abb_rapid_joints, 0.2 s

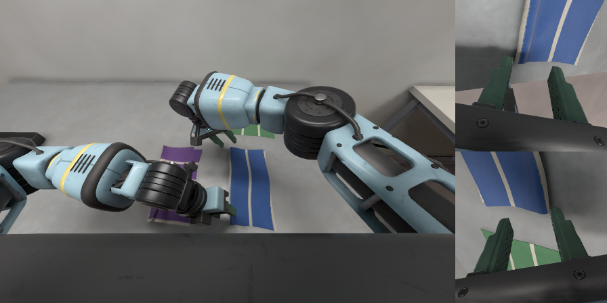R joints 111 -13 -104 51 82 -105 -115, 535 2 866, 0 -51 -86, 2 86 -51, 42. L joints 95 35 -93 138 61 -63 103, 292 9 864, 0 -50 -86, -2 -86 50, 40. Torso joints 414. Base. Head 0 55. Camera 182 1 1309, 57 0 -82, 0 -100 0
T_ROB_R: MoveAbsJ [111.2,-13.1,-104.5,50.9,81.6,-104.7,-115.0], vmax, fine, tool0;
T_ROB_R: g_MoveTo 42.0;
T_ROB_L: MoveAbsJ [94.9,35.1,-92.8,137.6,60.6,-63.2,102.9], vmax, fine, tool0;
T_ROB_L: g_MoveTo 39.7;
Set_torso [413.8];
Set_base [0.0,0.0,0.0];
Set_head [-0.1,55.0];

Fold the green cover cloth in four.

T_ROB_R: MoveAbsJ [113.2,-7.2,-100.3,58.2,83.6,-102.4,-112.0], vmax, fine, tool0;
T_ROB_R: g_MoveTo 47.0;
T_ROB_L: MoveAbsJ [101.4,31.2,-92.3,136.8,68.1,-69.3,103.6], vmax, fine, tool0;
T_ROB_L: g_MoveTo 45.7;
